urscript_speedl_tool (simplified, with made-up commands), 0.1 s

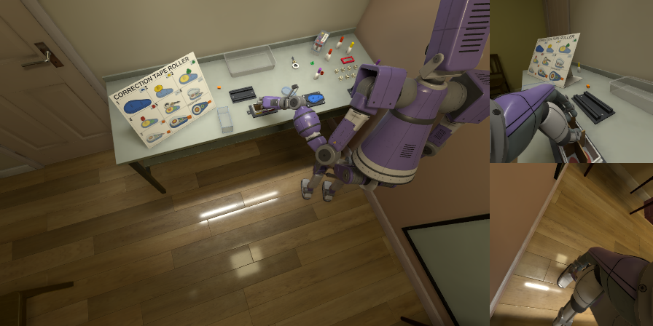R 977 1507 590, -16 86 49, -5 49 -87, 96, tips 15 -12 123, 21 106 124, 4 106 125, -13 107 122. L 166 1048 797, -18 83 54, 98 15 10, 22, tips 17 -28 124, 24 -66 125, 6 -64 124, -10 -40 66. Base. Camera 1917, 5 93 37, 100 -5 0

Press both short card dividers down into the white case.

right: speedl(in_tool([0.000, 0.000, 0.000, 0.00, 0.00, 0.00]), a=5)
right: rq_move(0)
right: set_thumb([0.000, 0.000, 0.000])
right: set_index([0.000, 0.000, 0.000])
right: set_middle([0.000, 0.000, 0.000])
right: set_ring([0.000, 0.000, 0.000])
left: speedl(in_tool([-0.001, 0.005, 0.009, 0.00, 0.00, 0.00]), a=5)
left: rq_move(178)
left: set_thumb([0.000, 0.000, 0.000])
left: set_index([0.000, 0.000, 0.000])
left: set_middle([0.000, 0.000, 0.000])
left: set_ring([0.000, 0.000, 0.000])
set_base([0.000, 0.000, 0.00])
